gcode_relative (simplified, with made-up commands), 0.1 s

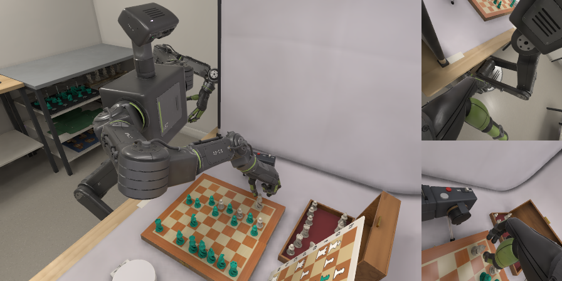R 458 -100 848, 1 0 -100, 88 47 1, 26, tips 15 27 125, 24 67 126, 7 67 126, -10 40 66, -21 39 59. L -15 347 856, -85 -20 -48, -49 63 60, 96, tips 15 12 123, 21 -106 124, 4 -106 125, -13 -107 122, -28 -104 102. Base. Camera 527 -740 1453, -30 78 -55, 94 35 -1

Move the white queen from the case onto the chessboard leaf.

T1 G91 G1 X12.5 Y-6.9 Z7.3 A0.2 B0.1 C-3.9 S26.9
T1 M100 (thumb) -0.1 -1.0 0.0
T1 M100 (middle) 0.0 1.2 0.1
